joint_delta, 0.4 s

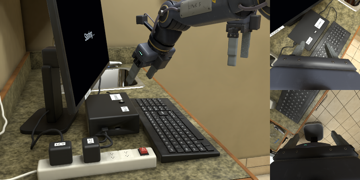R joints -29 24 3 81 -18 86 34, 440 -70 237, 0 0 -100, 0 -100 0, 110. L joints -18 45 5 65 -34 44 19, 690 38 173, 57 -15 -81, -26 -97 0, 70. Torso joints 527. Camera 213 793 416, 52 -80 -30, -84 -55 -1

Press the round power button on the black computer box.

done
